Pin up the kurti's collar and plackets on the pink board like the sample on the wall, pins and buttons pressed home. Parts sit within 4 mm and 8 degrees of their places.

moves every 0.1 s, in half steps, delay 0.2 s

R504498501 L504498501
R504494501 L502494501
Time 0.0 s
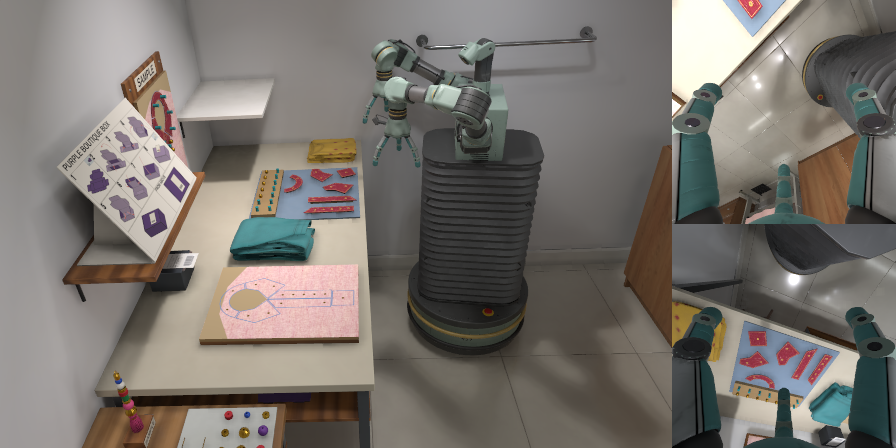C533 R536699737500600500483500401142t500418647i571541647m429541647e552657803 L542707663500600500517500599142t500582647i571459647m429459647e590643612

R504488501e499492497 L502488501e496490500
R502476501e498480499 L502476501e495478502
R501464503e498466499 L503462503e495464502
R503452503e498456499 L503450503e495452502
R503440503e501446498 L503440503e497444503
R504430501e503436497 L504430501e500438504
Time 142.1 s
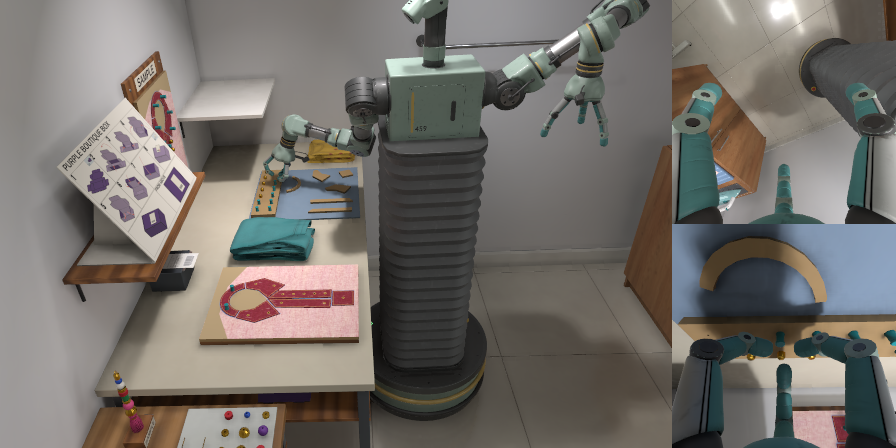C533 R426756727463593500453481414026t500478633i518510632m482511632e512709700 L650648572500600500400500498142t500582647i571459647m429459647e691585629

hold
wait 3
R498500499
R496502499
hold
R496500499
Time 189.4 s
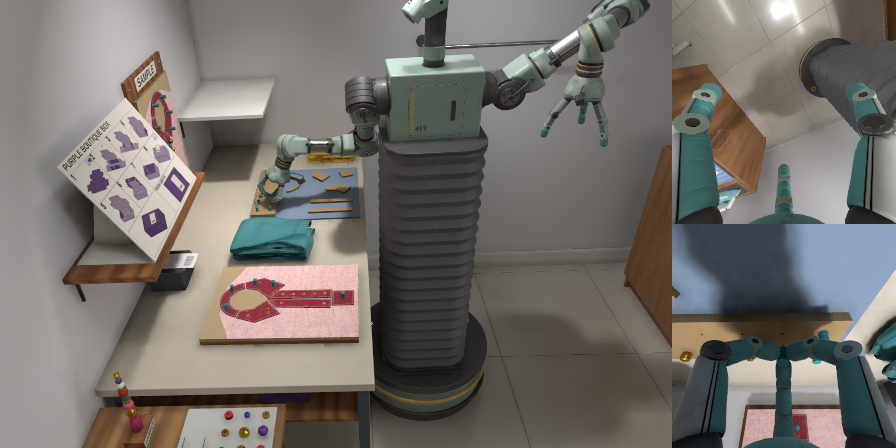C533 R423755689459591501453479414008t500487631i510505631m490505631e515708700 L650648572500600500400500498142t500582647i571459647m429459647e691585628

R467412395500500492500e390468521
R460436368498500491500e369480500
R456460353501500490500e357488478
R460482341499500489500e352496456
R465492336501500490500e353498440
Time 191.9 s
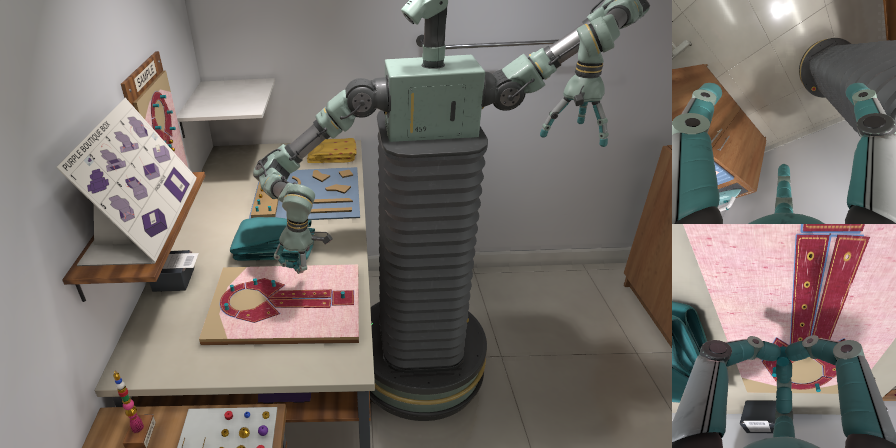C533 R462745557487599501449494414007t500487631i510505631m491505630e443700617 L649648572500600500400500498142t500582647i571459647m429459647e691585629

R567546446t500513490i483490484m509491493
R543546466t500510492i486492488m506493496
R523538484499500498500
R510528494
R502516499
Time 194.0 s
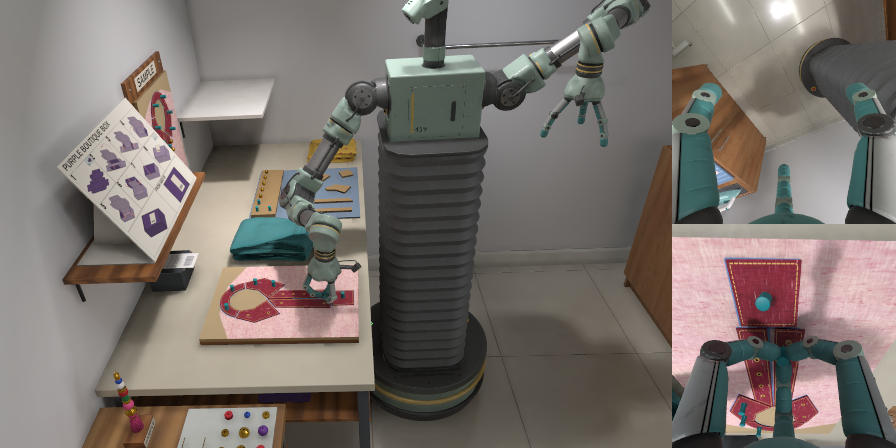C533 R478757543491600500449496414007t500487631i510505631m491505631e459710608 L649648572500600500400500498142t500582647i571459647m429459647e691585629

R498494491t501511491m505494497
R499494489
R500498494
hold
R499502502
hold
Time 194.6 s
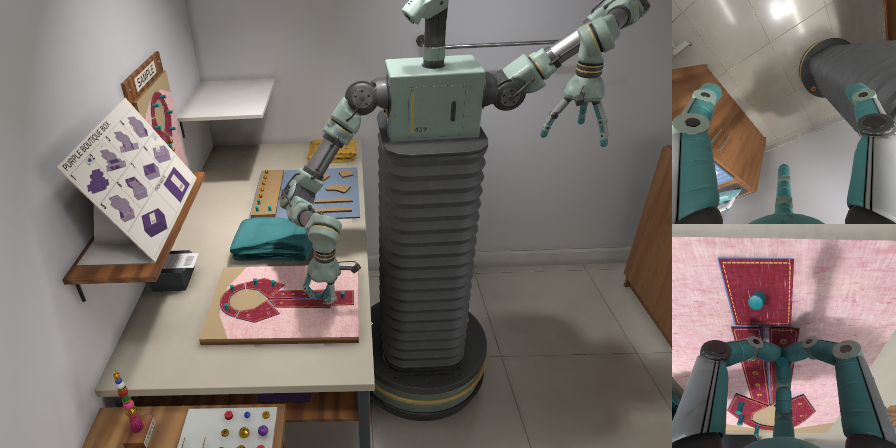C533 R478757541491600500449496414007t500487631i509504631m490505632e459710606 L649648572500600500400500498142t500582647i571459647m429459647e691585629

hold
hold
R502498501
R504500501
Rt501511492m507493495
R504500501
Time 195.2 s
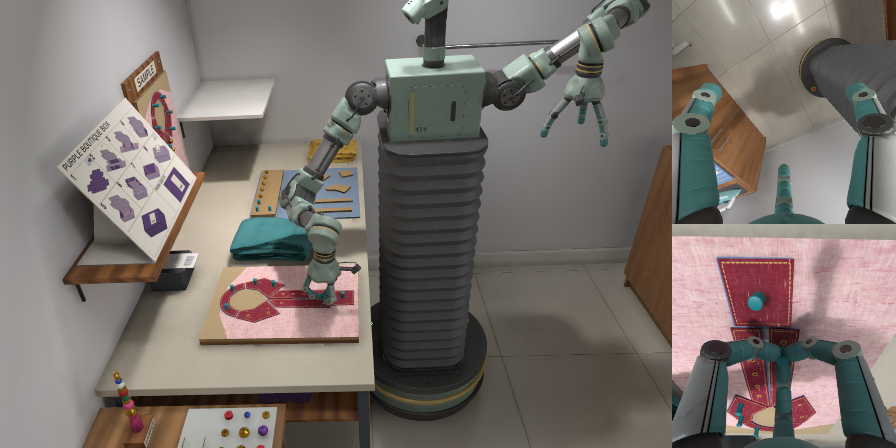C533 R478758541491600500449496414007t500487631i509504631m490505632e459710607 L649648572500600500400500498142t500582647i571459647m429459647e691585629

R501502502
R501504502
R500502508
R499500512
Re504506507
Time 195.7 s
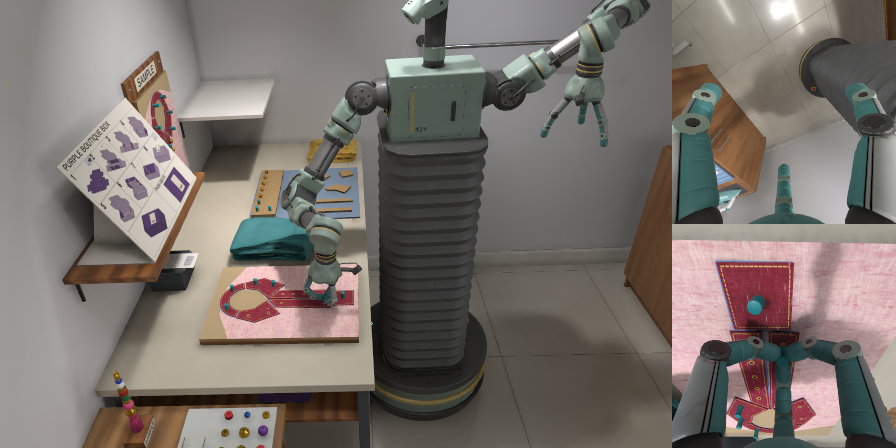C533 R478759541491600500449496414007t500487631i509504631m490505632e460711607 L649648572500600500400500498142t500582647i571459647m429459647e691585629

R500500508
R499502504t501511491i486492487m508492494
R499504502t501511492i487492488m507493495
R499504502t501511492
Rt501511491i486492487m509492493
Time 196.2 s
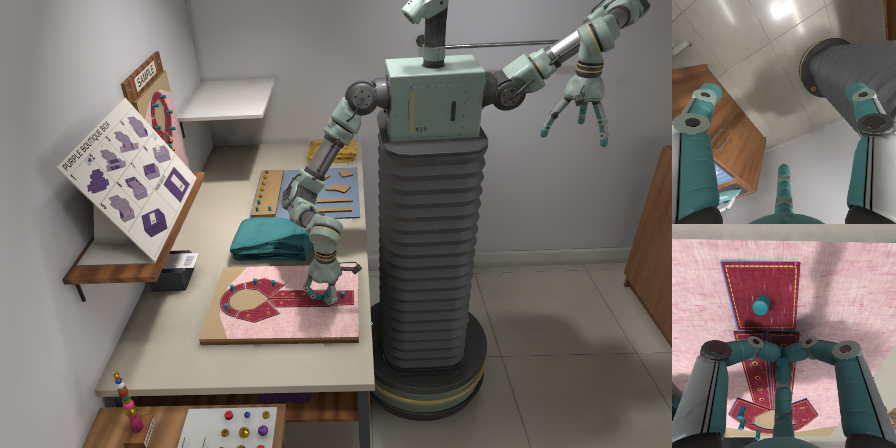C533 R478759543491600500449496414007t500487631i509504631m489505632e460712608 L650648572500600500400500498142t500582647i571459647m429459647e691585629

Rt501513490i485491485m511491491
Rt501514489i483490483m513490490
R499502502t501515488i482489482m514489488
Rt501515488
R499506502m514489489
R499514502
R499524502
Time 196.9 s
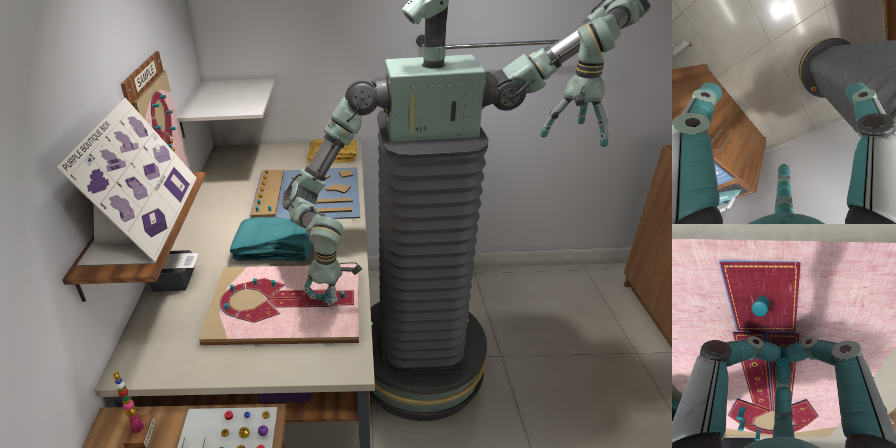C533 R478759543491600500449495414007t500487631i509504631m489505632e460712608 L650648572500600500400500498142t500582647i571459647m429459647e691585629

R499530504
R499532504t501514490i482489483
R499534504t500513491i482491484m518490483
R499530502
hold
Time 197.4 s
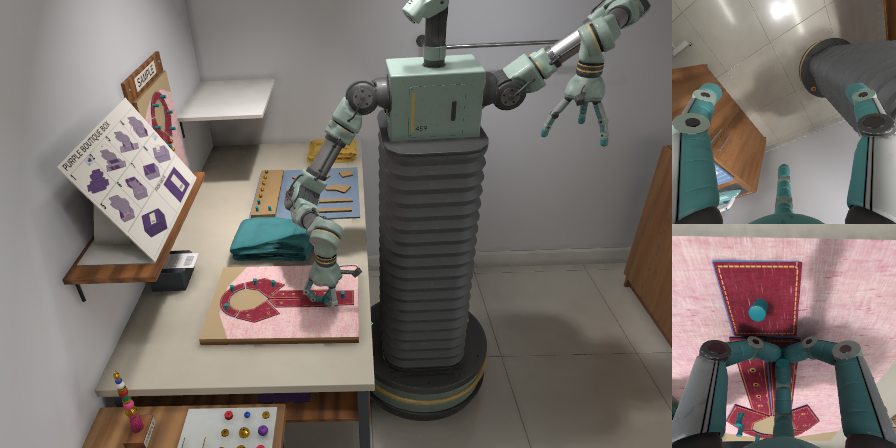C533 R478762542491600500449495414007t500487630i509504630m489505631e462713609 L650648572500600500400500498142t500582647i571459647m429459647e691585629

Ri483491486m519491485
hold
hold
R499512504
R501500504t500510495i487493491m515493490
R501494504t500503498i495497497m506497497
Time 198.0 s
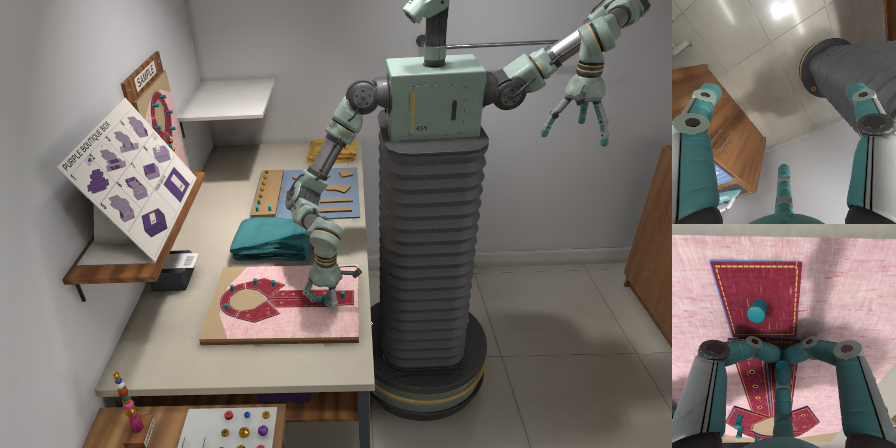C533 R478762542491600499449495414008t500487629i509504628m489505629e462713609 L650648573500600500400500498142t500582647i571459647m429459647e691584628

R501492504t500499500i500500499m500500499
R501490504t500498500i502501500m498501500
R501484504t500497500i503502500m497502500
R501470502t500496500i503502500m497502500
R499454504t500498500m498501500
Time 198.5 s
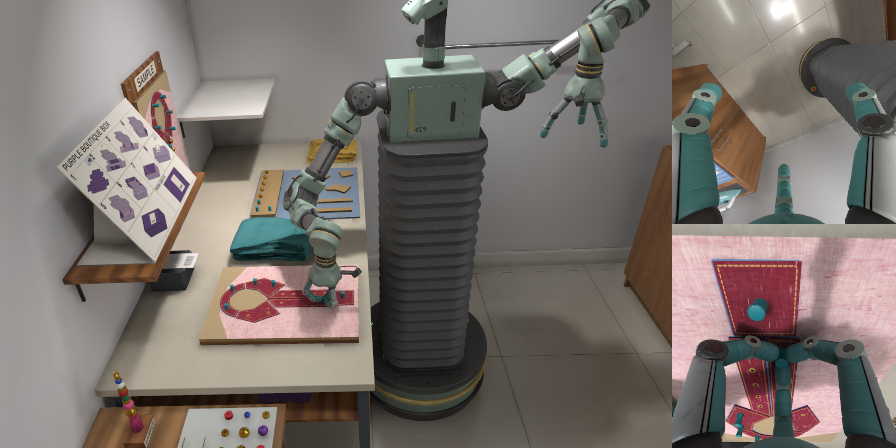C533 R478762542491600500449496414011t500485630i511505629m487506630e461713609 L649648572500600500400500498142t500582647i571459647m429459647e691585629

R488444513t500498501i504503501m497502501e470474496
R471440527499500502500t500498502i505503503m497503502
R448438550t500497502i504503503
R425440574501500504500m498502502
R406440596501500504500i502502501e407434586
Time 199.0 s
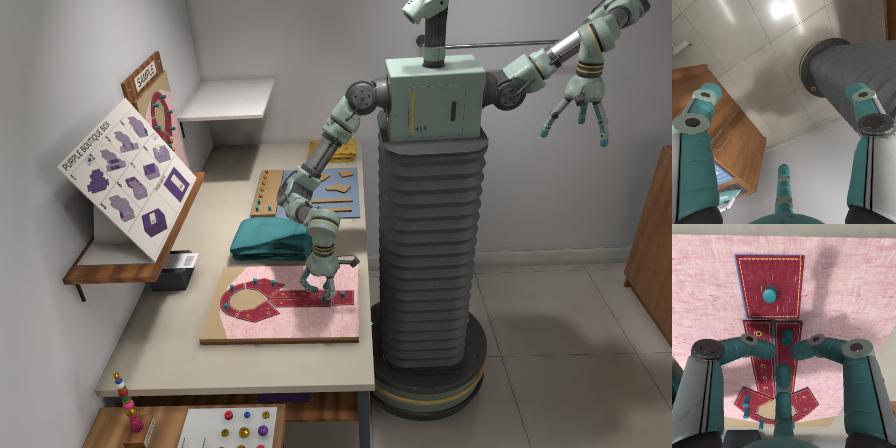C533 R475752546490600500449495414023t500480631i517509631m483510631e454707610 L650648572500600500400500498142t500582647i571459647m429459647e691585629

R392442611500500506500t500499501e409428607
R385446619500500506500e419426625
R380452622500500506500e433428635
R380462624500500506500e457444644
R381470626502500507500e485468648
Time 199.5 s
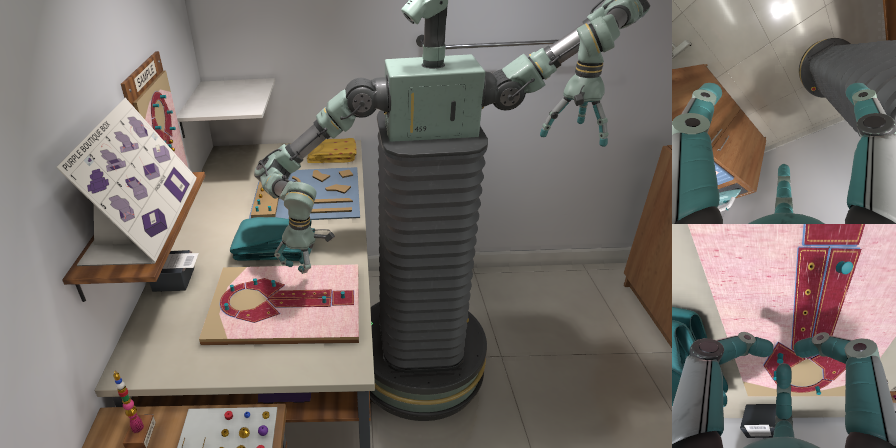C533 R454741567487599499449493414026t500478633i518511632m482510632e436693632 L649648572500600500400500498142t500582647i571459647m429459647e691585629

R384480631502500509500e514492649
R388486639502500509500e539512650
R395492649502500509500e560526648
R405496658502502509500e578532643
R418498666502502509500e591534634
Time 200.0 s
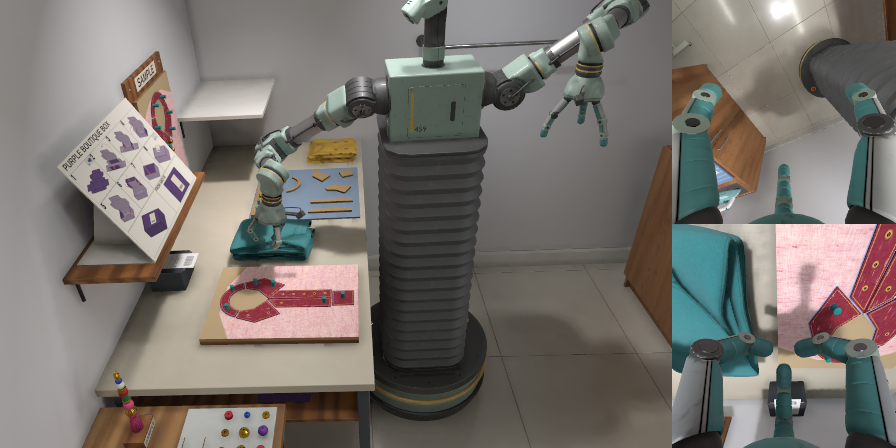C533 R432737592483599499450491414027t500478633i519511632m482510632e439692661 L649648572500600500400500498142t500582647i571459647m429459647e691585629

R433498670502502509500e604534625
R449500675502500509500e615534616
R464500679502500509500e622532605
R475500682502500509500e629528597
R486500683e630524583
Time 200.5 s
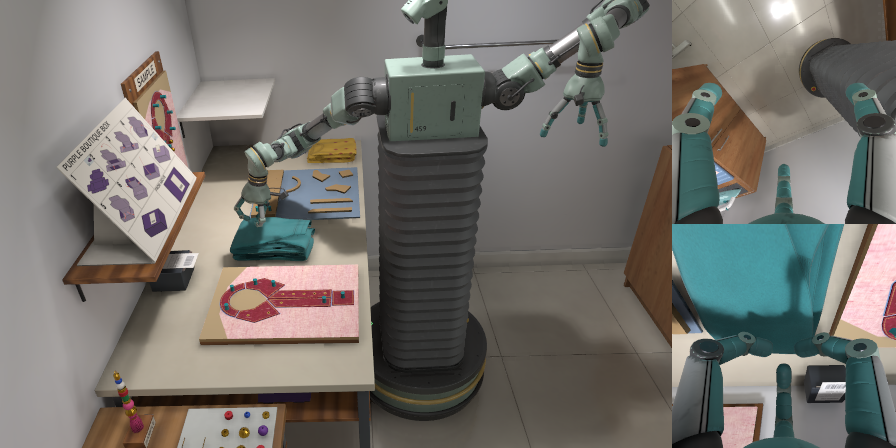C533 R418737624478598499450488414027t500478633i519511632m482510632e459698686 L649648572500600500400500498142t500582647i571459647m429459647e691585629

R492498683502502507500e629518572
R496500682502502507500e625514558
R499500680502500509500e617510548
R499502680e608508537
R499506680502500509500e596504529
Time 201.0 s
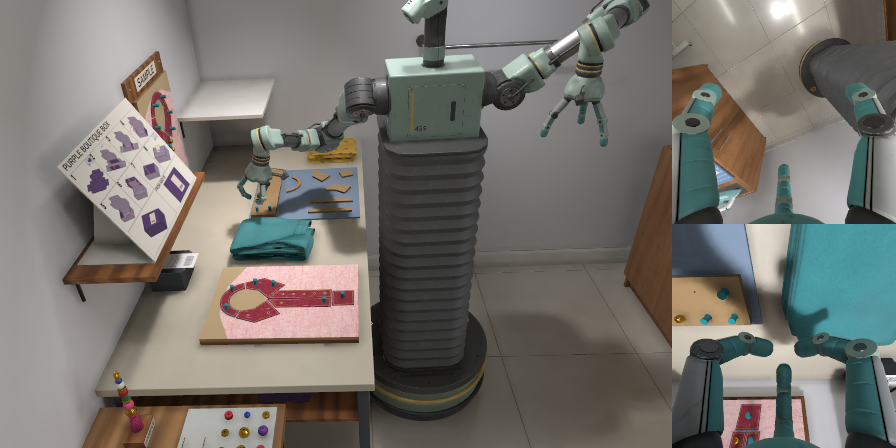C533 R416737660474597500450486414027t500478633i519511632m482510632e484702700 L649648572500600500400500498142t500582647i571459647m429459647e691585629

R499510680e581502521
R497514680502500507500e566500517
R497518678500500506500e551498512
R497522678502500509500e537496510
R498528676e523494508
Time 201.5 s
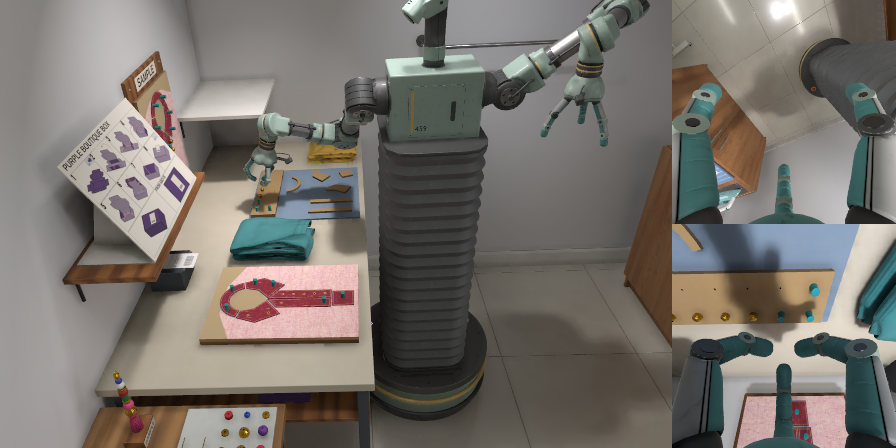C533 R415739692470595500451485414027t500478633i519511632m482510632e497702705 L650648572500600500400500498142t500582647i571459647m429459647e691585629

R498532676502500509500e507490510
R499536674e490484512
R497538672502500507500e475478514
R497540663502500507500e461474514
R497548643502500507500
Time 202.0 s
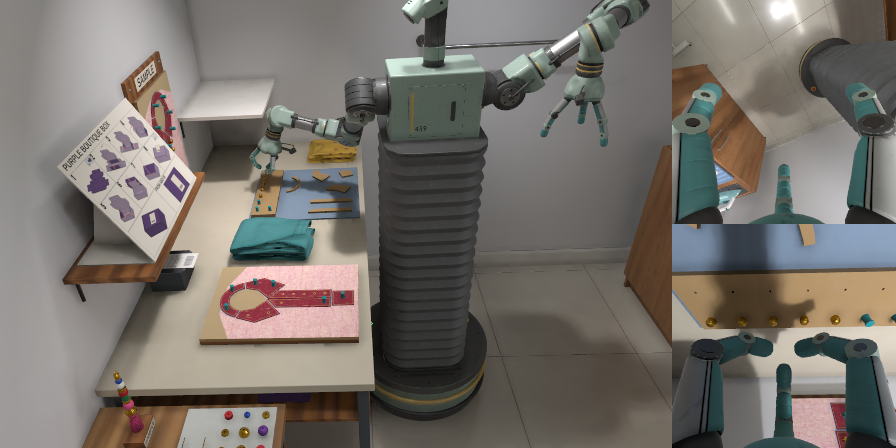C533 R415745730466594500452482414027t500478633i519511632m482510632e500699708 L650648572500600500400500498142t500582647i571459647m429459647e691585629

R496552615
R497554576
R498550545
R497536518
hold
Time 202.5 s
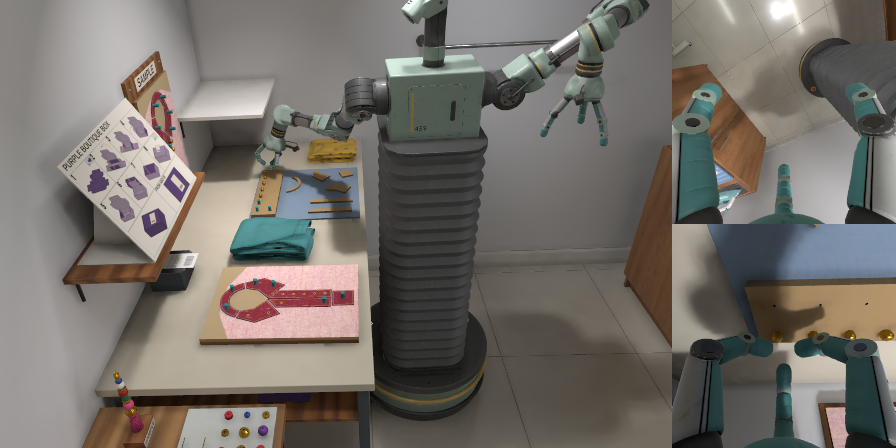C533 R414756752463593500452481414027t500478633i519511632m482510632e491695709 L649648572500600500400500498142t500582647i571459647m429459647e691585629

R498506499
hold
hold
hold
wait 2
R499500498
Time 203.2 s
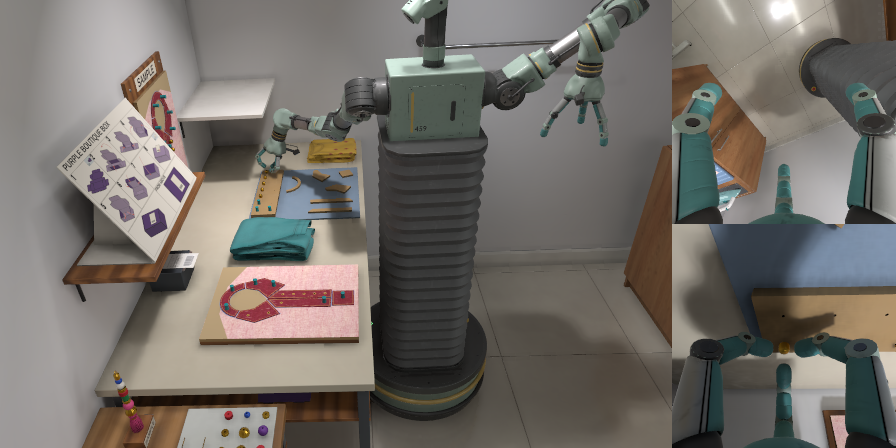C533 R414758753463593500452481414027t500478633i519511632m482510632e490695709 L649648572500600500400500498142t500582647i571459647m429459647e691585629

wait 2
R488510499500500494500
R477522500499500487500
R475528499501500484500
R482526499501500484500t500505500i497498500m504498500
R492518500t500506500i491495500
R498510499500500494500m504498500
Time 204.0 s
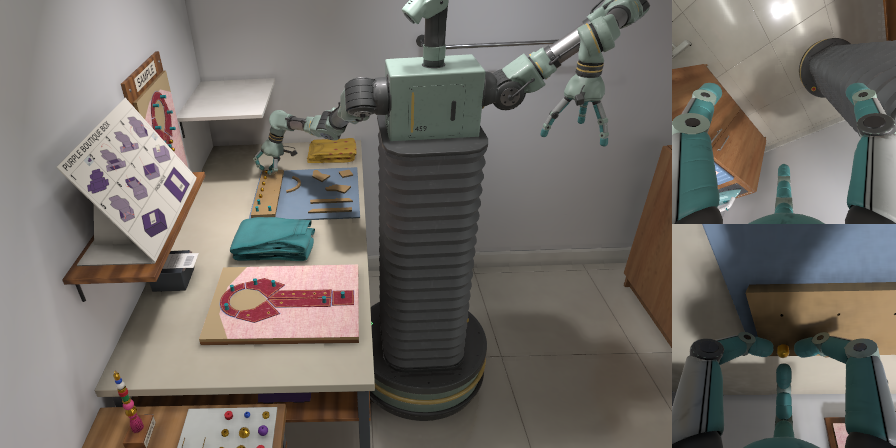C533 R411762753468595500451484414026t500478633i518511632m482510633e481692708 L650648572500600500400500498142t500582647i571459647m429459647e691585629

Rt500503501i496498501m504497500
R501506498t500502501i498498501m504497500
Rt500498501i500499500m501500500
Rt500499500i497497498m502499498
Rt500502498i495496496m505497496
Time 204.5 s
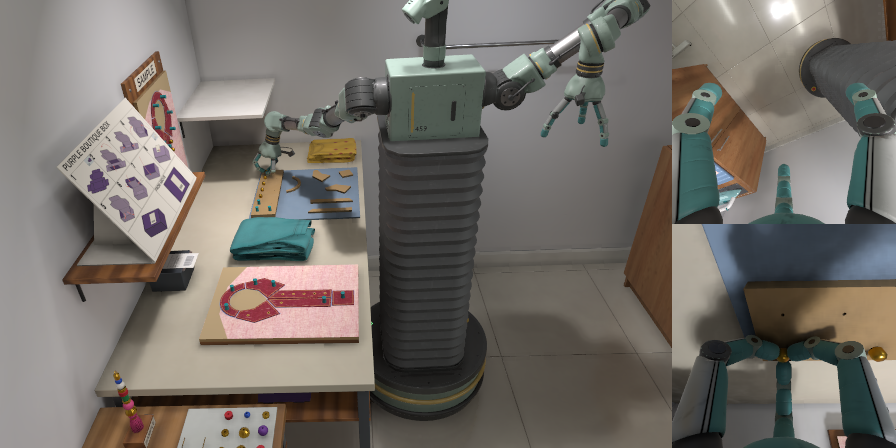C533 R411763753472596500451486414011t500486632i510507632m487507633e478690707 L650648572500600500400500498142t500582647i571459647m429459647e691585629

R500504500t500503498i494496496m506497495
R500498500
R500490500499500502500m505498497
R502476499499500516500
R506466500500500529500t500501499i496498497m502499499
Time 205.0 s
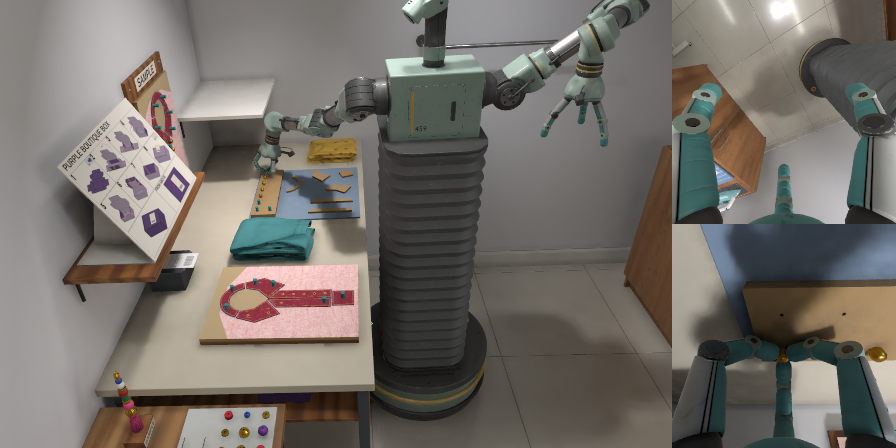C533 R411763753472596500451486414010t500485631i510506631m489506631e478690707 L650648572500600500400500498142t500582647i571459647m429459647e691585629

R508468500500500531500t500502499
R506478500500500521500
hold
Ri497497498
hold
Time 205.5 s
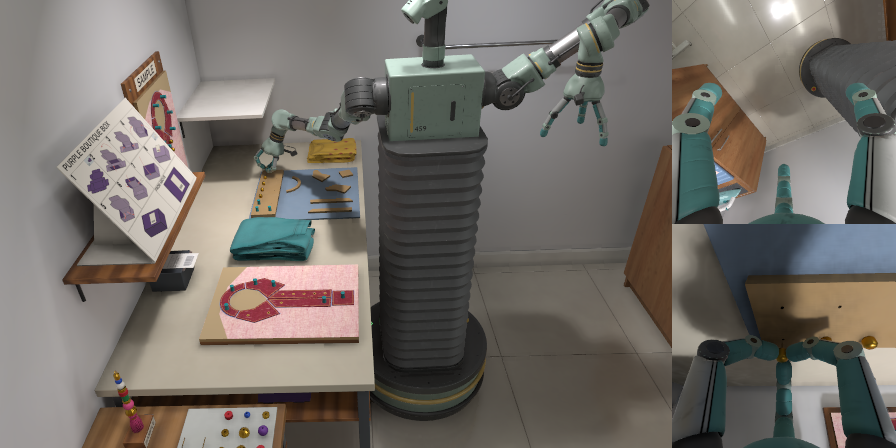C533 R411758753459591500453479414010t500485631i510506631m489506631e489695708 L650648572500600500400500498142t500582647i571459647m429459647e691585629

Rm501499499
hold
hold
hold
R502498501
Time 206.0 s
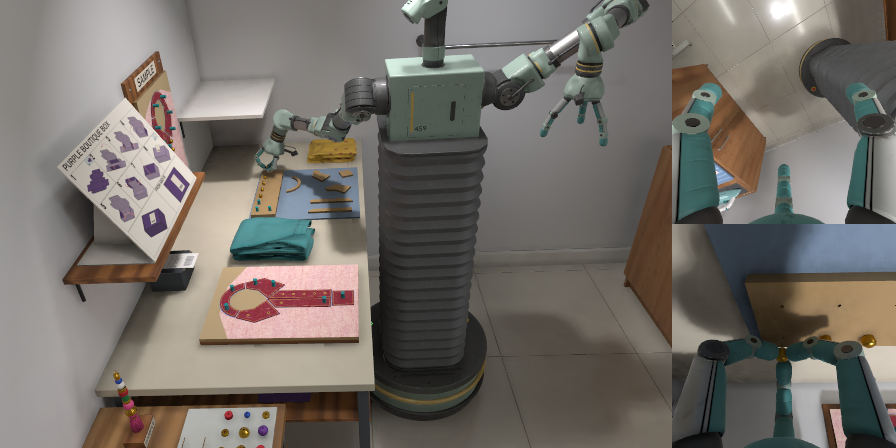C533 R411758753458591500453479414011t500485631i510506632m488506631e489695708 L649648572500600500400500498142t500582647i571459647m429459647e691585629

hold
hold
R521498498e522512496
R546496499e547520497
R579496500e580528498
R601490497501500498500i496497497m501498500e602526500
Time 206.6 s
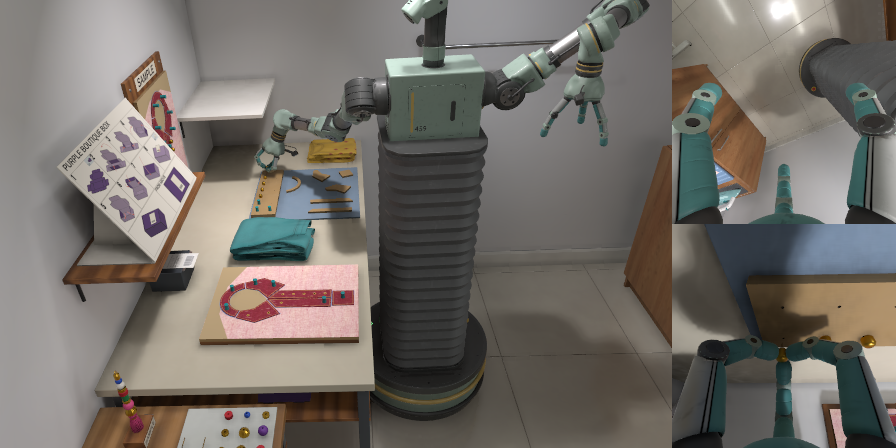C533 R413758753458591500453479414011t500485631i510506632m488506631e492697708 L649648572500600500400500498142t500582647i571459647m429459647e691585629

R603480475e616526495
R589466444e615524489
R548454403499498498500e592522482
R507448371499498496500t500503498m503498499e561520482
R477448348t500504497i495496496m503498498e528520483
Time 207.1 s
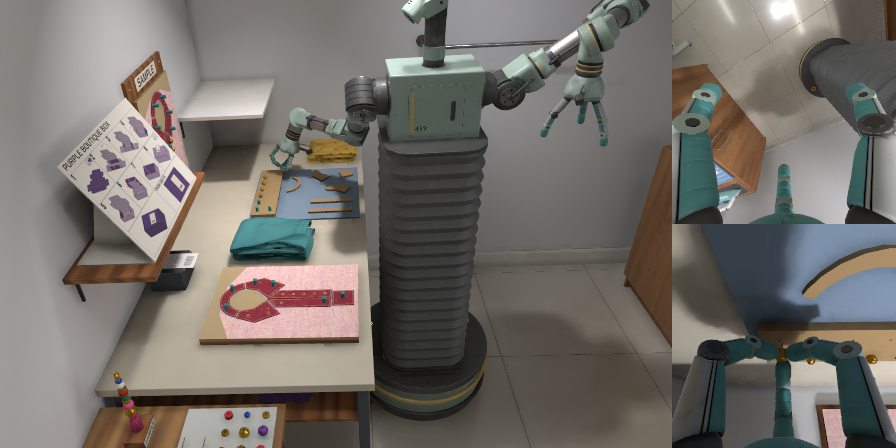C533 R431755749459591501453480414011t500485631i510506632m488506632e513702706 L650648573500600500400500498142t500582647i571459647m429459647e691584629

R463448338499500496500e506516485
R459452335499500496500m503498498e489514487
R458454334e472512490
R458458334499500498500e457512490
R458464334499500498500e444512491
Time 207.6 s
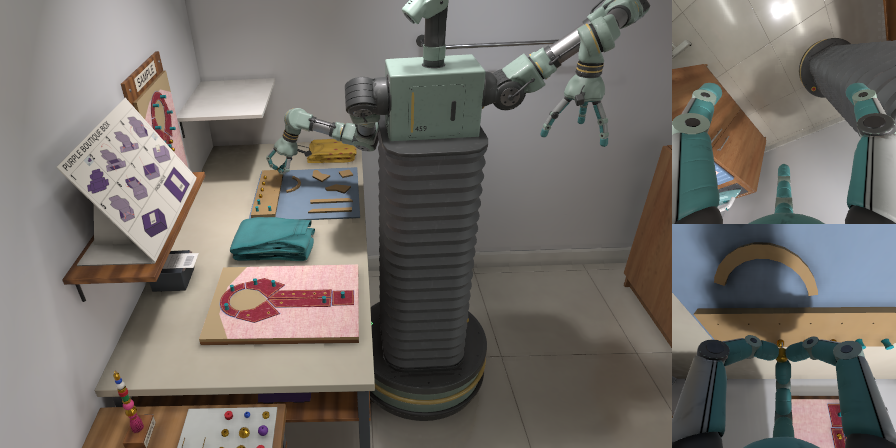C533 R427745719461592501453481414010t500485631i510506632m488506632e516705703 L650648572500600500400500498142t500582647i571459647m429459647e691584629

R458470332499500496500e431512487
R458476332i496496496m502499499e418512481
R458480332499500496500t500503498i497497497m500499500e408512474
R460486333e399512467
R462490331497500495500e392512457
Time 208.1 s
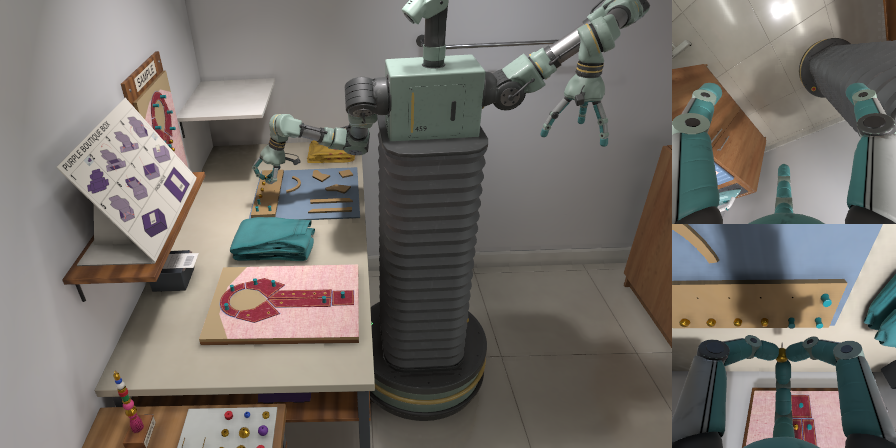C533 R419738686463593501452482414010t500485631i510505632m488506632e502708700 L650648572500600500400500498142t500582647i571459647m429459647e691585629

R464494332e388512448
R469496331e386510439
R476498329499500498500e387506429
R486498328499500496500e391504423
R498496329e395498416
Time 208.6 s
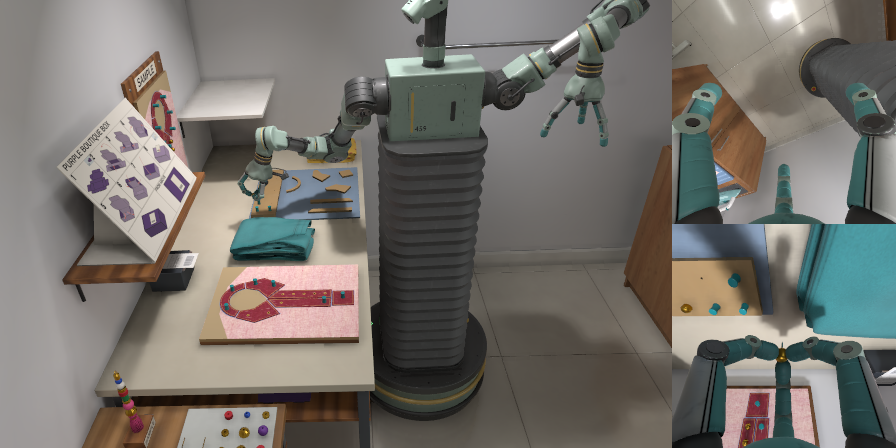C533 R412737652466594500452483414011t500485631i510506631m488506632e481710690 L649648572500600500400500498142t500582647i571459647m429459647e691585629

R513496329e393484422
R527496331499500498500e387466429
R542496335499500498500e388456425
R555496341499500496500i496496497m502499499e381438421
R572498348t500504497i496495496m503499498e387436406
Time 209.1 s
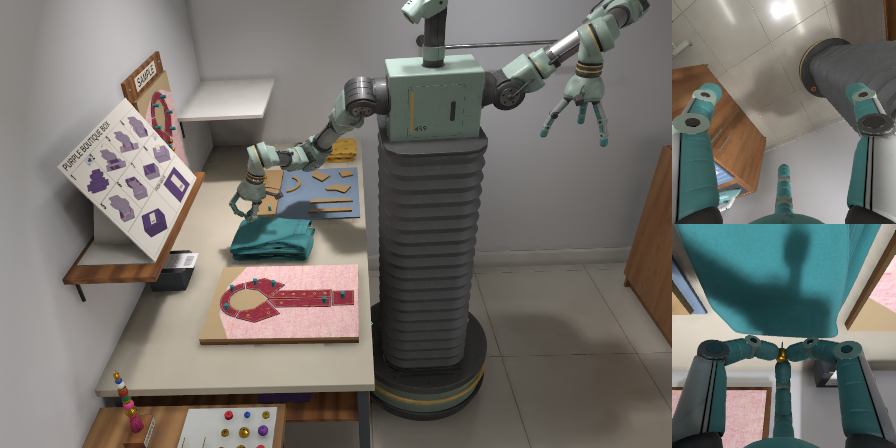C533 R413737618467594500452484414011t500485631i510506631m488506632e459707675 L649648572500600500400500498142t500582647i571459647m429459647e691585629

R586498352499500496500i495495495m504498498e399440388
R600502360499500496500m503498498e419454375
R608504368497500495500e439464364
R617510379497500495500i495495496m502498499e459476359
R627514388497502495500e483494356
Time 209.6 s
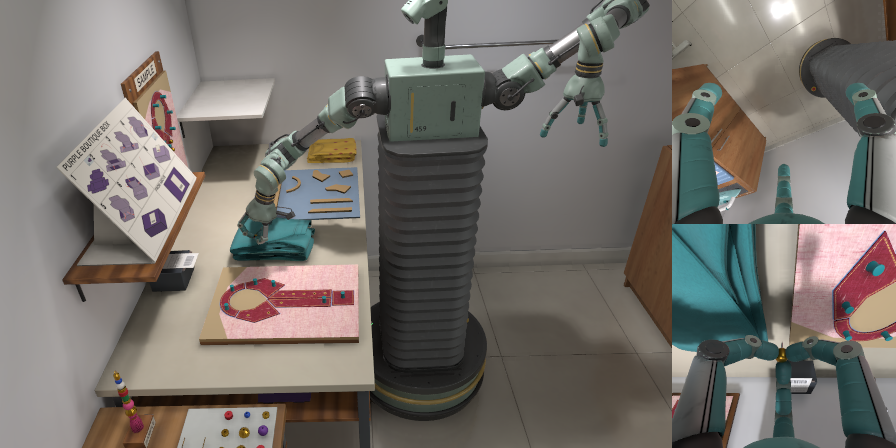C533 R428738587469595501452485414010t500485631i510505631m488506632e439696653 L649648572500600500400500498142t500582647i571459647m429459647e691585629

R635524397e509516357
R641530405500500494500e526524358
R643538412e533518360
R641542419e538512367
R628546430499500496500e549522387
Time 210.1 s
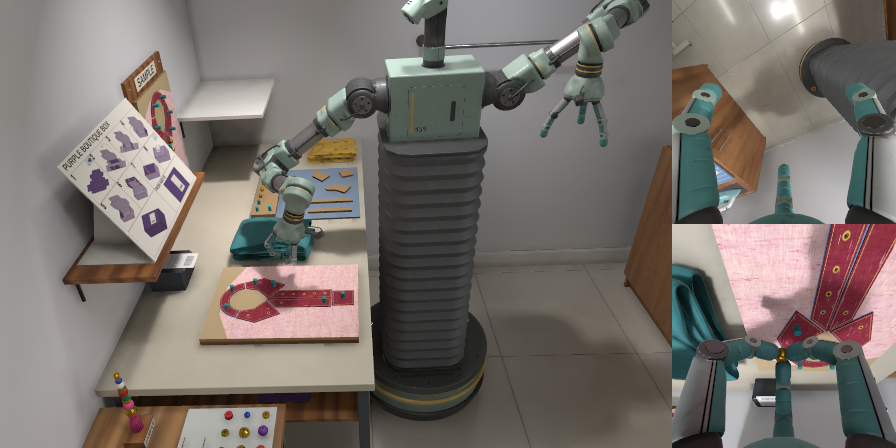C533 R450742568471596501451486414010t500485631i510505631m488506632e438696630 L649648572500600500400500498142t500582647i571459647m429459647e691585629

R608548443
R580550460
R553548475t500503498i497496497m500499500
R529538487
R514528496
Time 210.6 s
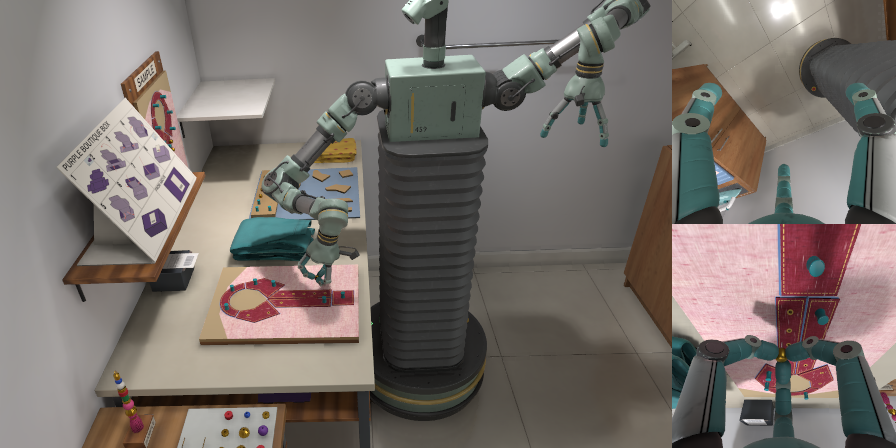C533 R475752553473596501450487414010t500485631i510505631m488506632e449703608 L650648572500600500400500498142t500582647i571459647m429459647e691585629

R504516499m501500500
R501508502
hold
R499500502t500504498i496497498m502498499
Ri497499499
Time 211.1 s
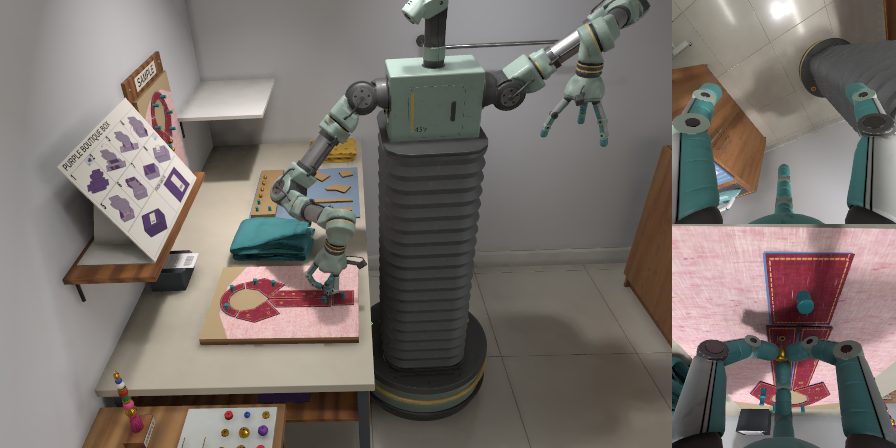C533 R478757552474596501450487414010t500485631i509503631m487507633e452706609 L649648572500600500400500498142t500582647i571459647m429459647e691585629

Rm503497498
Rt500503499m504497497
hold
Ri497499499m504496497
hold
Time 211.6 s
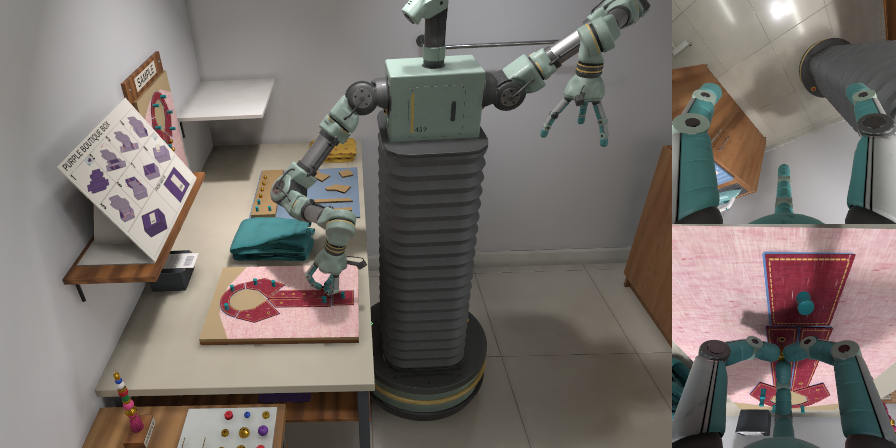C533 R478757552474596501451487414009t500486631i509503631m487507633e452706609 L650648572500600500400500498142t500582647i571459647m429459647e691585629

R499498504i497500498m505495496
hold
Ri497500498
Rm506495495
Ri498500499m505496496
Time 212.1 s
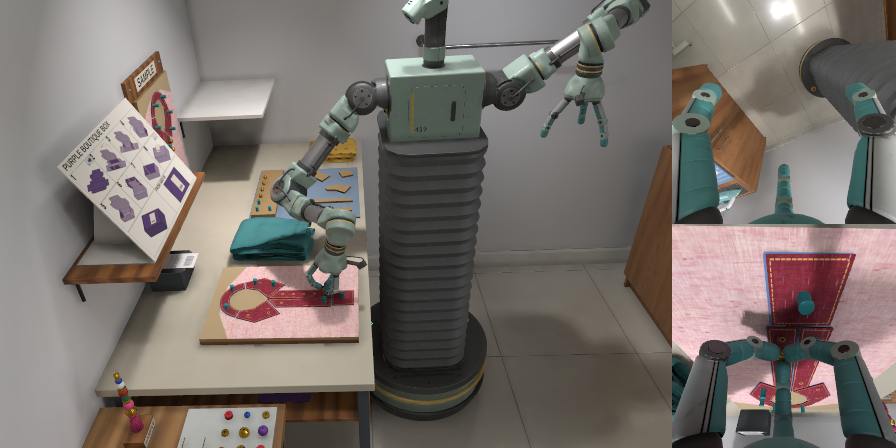C533 R478757552474596501451487414009t500486631i508504631m487506633e452706609 L650648572500600500400500498142t500582647i571459647m429459647e691585629

hold
hold
R504492501501500488500
R506486500505500476500
R507488498505500476500
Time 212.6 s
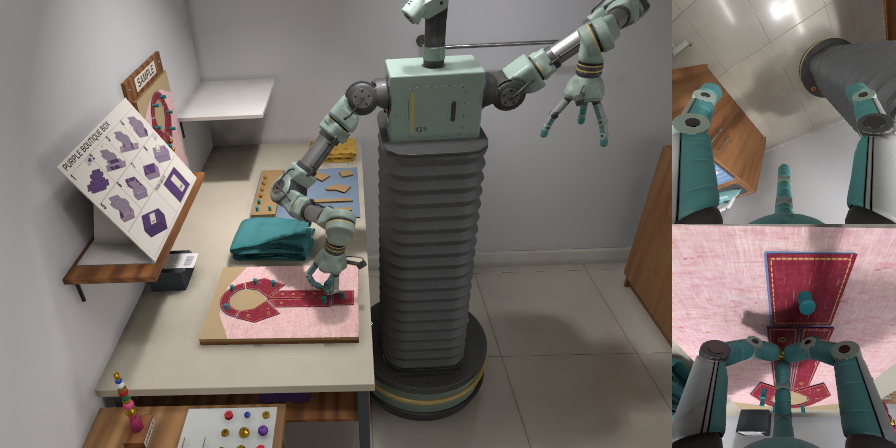C533 R478757552474596501451487414009t500486631i508504631m487506633e452706609 L650648572500600500400500498142t500582647i571459647m429459647e691585629

hold
R502498501
R501500502t500502499i498501500m506496496
hold
hold
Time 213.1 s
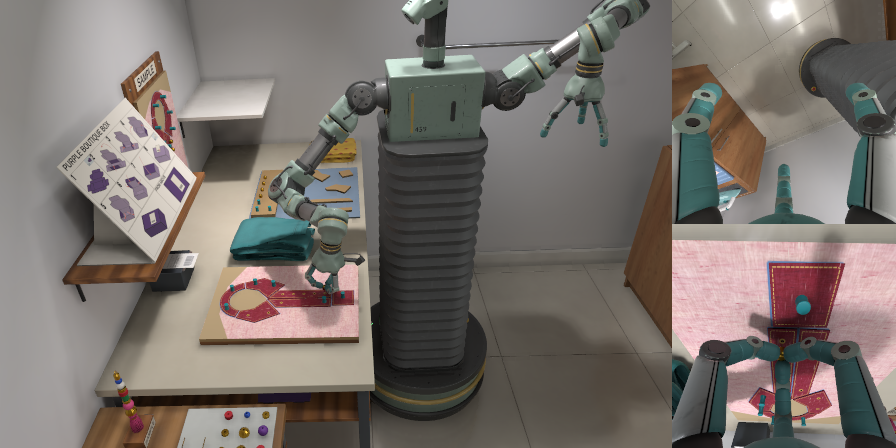C533 R479756552485599503450495414009t500486631i508504631m487506633e451704609 L649648572500600500400500498142t500582647i571459647m429459647e691585629

Ri497499498m504497496
hold
Rt500503498
Ri496498497m504498497
R499498502497500495500e506508510
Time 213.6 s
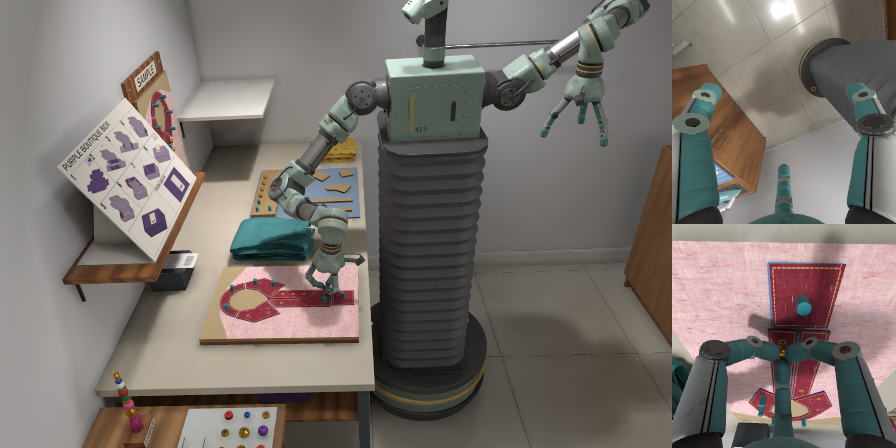C533 R479756552485599503450495414009t500486631i509506632m488505632e451704609 L649648572500600500400500498142t500582647i571459647m429459647e691585629

R498498501493500488500
R495500503492500485500
hold
R495502503
R498504501
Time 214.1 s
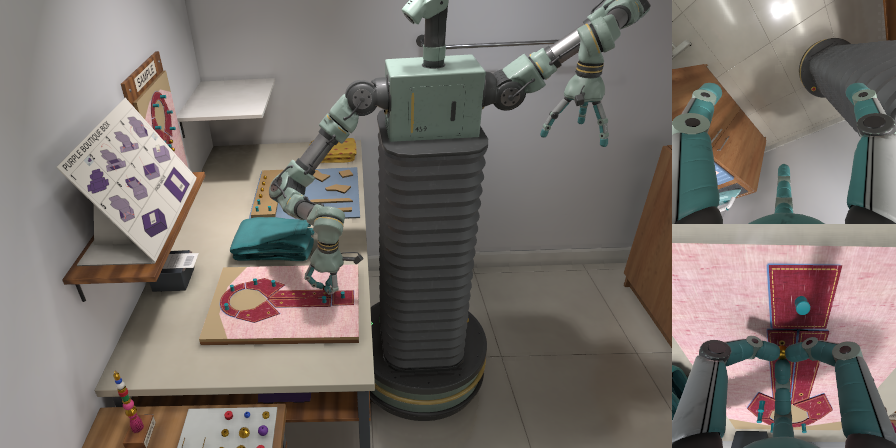C533 R479757552491600500449495414009t500486631i509506632m488505632e451706613 L649648572500600500400500498142t500582647i571459647m429459647e691585629

R500506500
R500508500
R499510502i496497497m505498498
Ri497497497m504499498
hold
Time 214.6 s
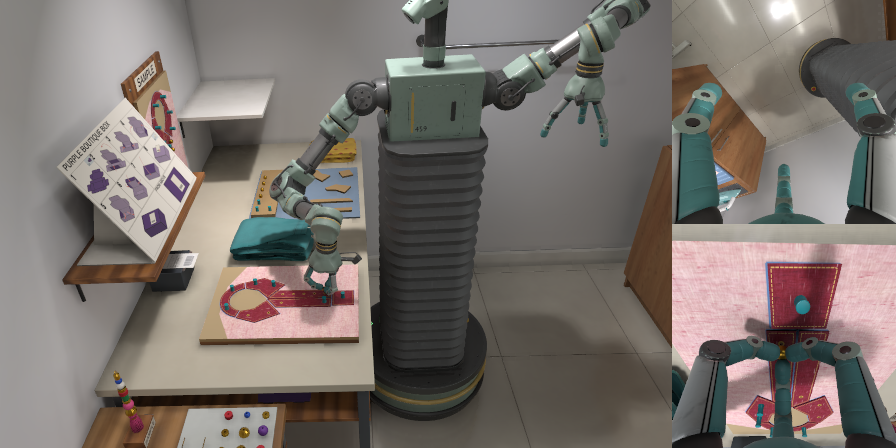C533 R479758552491600499449495414009t500486631i509506632m488505632e451706614 L650648572500600500400500498142t500582647i571459647m429459647e691585629

Ri495497496m505498497
Rt500504498i494496496m505497498
hold
R501500504
R501496504m505496497
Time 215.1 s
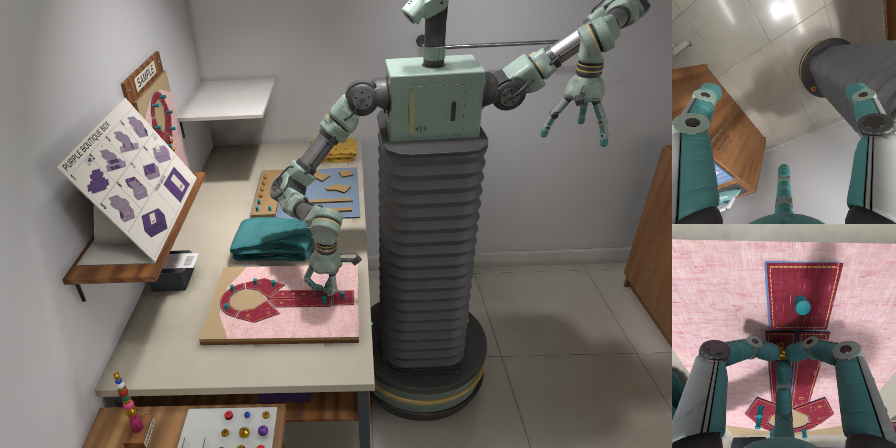C533 R478758552491600499449495414009t500486631i509505632m488506632e451707614 L650648572500600500400500498142t500582647i571459647m429459647e691585629

R501490504
R499484502
R499480502
Rt500502498i496499497m504499498
R499492502
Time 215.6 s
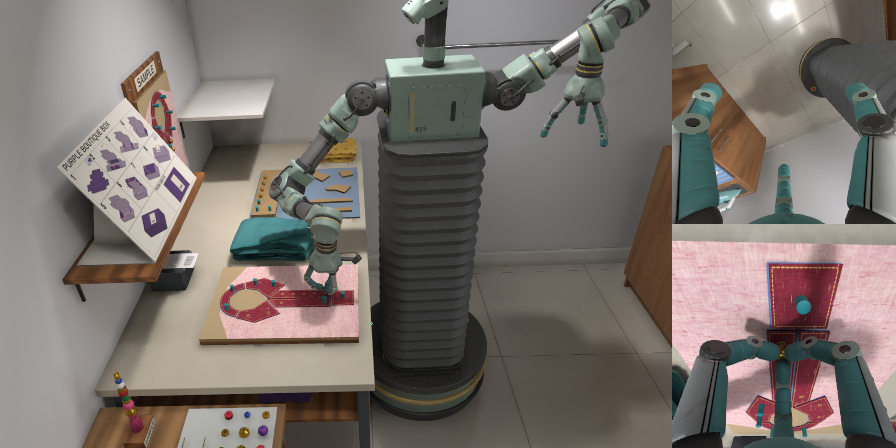C533 R479757552491600499449495414009t500486631i509504632m488506632e451706614 L649648572500600500400500498142t500582647i571459647m429459647e691585629

hold
Rt500502499
hold
hold
R500504500
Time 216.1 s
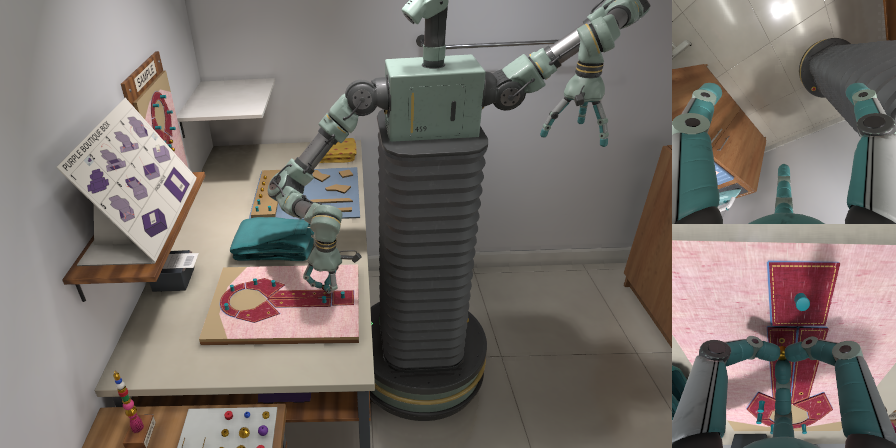C533 R478756552491600499449495414009t500486631i509505632m488506632e450705614 L649648572500600500400500498142t500582647i571459647m429459647e691585629

R500508500
R499510502
R499510502
R498510501
R499508502
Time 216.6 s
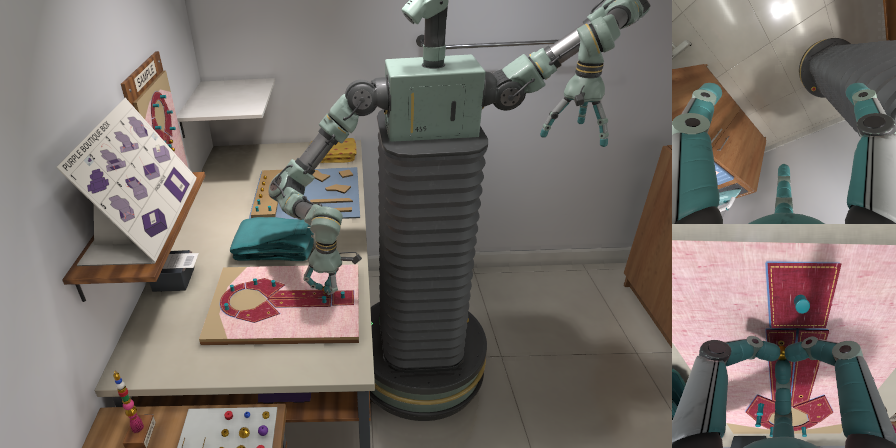C533 R478758552491600499449495414009t500486631i509505632m488506632e451706614 L649648572500600500400500498142t500582647i571459647m429459647e691585629

R499506502
hold
hold
hold
R499502502i495499497m505499497
